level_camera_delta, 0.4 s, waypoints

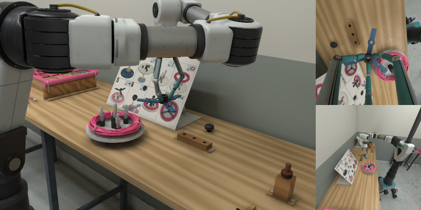R 29 350 1020, 1 100 0, -100 1 -2, 24, tips 0 -19 199, 16 9 200, -16 10 199. Camera 522, 1 35 94, 100 -2 0

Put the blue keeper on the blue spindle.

R325493526500504501484t500508498i489492496m509494497
